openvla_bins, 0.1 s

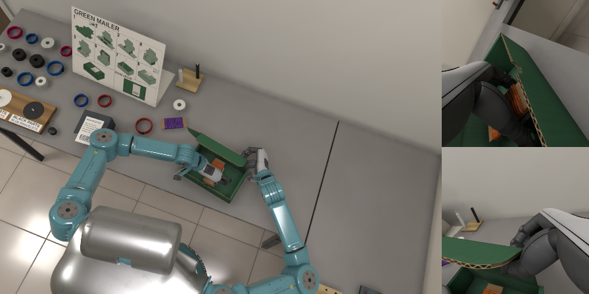R 78 27 1291, -71 -17 69, 52 -79 33, 4, tips 11 17 124, 20 35 107, 5 38 105. L -28 122 1418, 6 19 98, -91 -40 13, 96, tips 15 13 122, 21 -100 125, 4 -106 126. Base. Camera 1381, 5 -36 -93

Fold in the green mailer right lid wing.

128 128 128 128 128 128 0 128 128 128 128 126 127 128 128 128 128 128 128 128 128 128 227 128 128 128 128 128 128 128 128 128 128 128 128
